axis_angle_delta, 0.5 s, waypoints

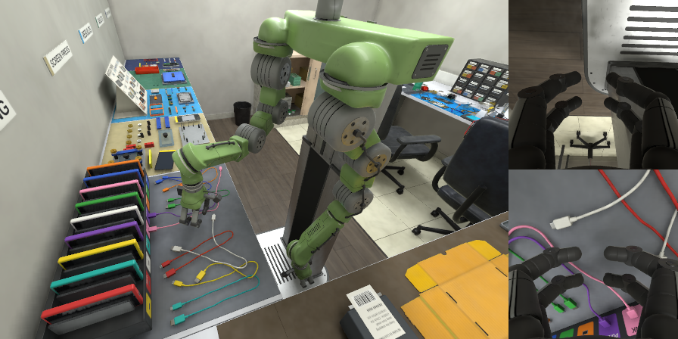R 427 42 862, 3 -2 -100, 54 84 0, 23, tips 19 -20 131, 18 20 130, -18 20 130, -18 -20 131. L 18 198 462, -27 0 -96, 0 -100 0, 30, tips 18 23 147, 18 -23 147, -18 -23 147, -18 23 147. Base. Camera 443 578 1495, -29 -72 -63, -94 35 4

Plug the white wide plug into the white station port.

right position: 0.0 0.0 0.0; gripper: 2.4; thumb: 0.0 0.0 0.0; index: 0.0 0.0 -0.1; middle: 0.0 0.0 -0.1; ring: 0.0 0.1 -0.1
left position: -0.1 0.0 0.0; gripper: 3.0; thumb: 0.0 0.0 -0.1; index: 0.0 0.0 0.0; middle: 0.0 0.0 0.0; ring: 0.0 0.0 0.1
base: 4.6 6.6 -0.2
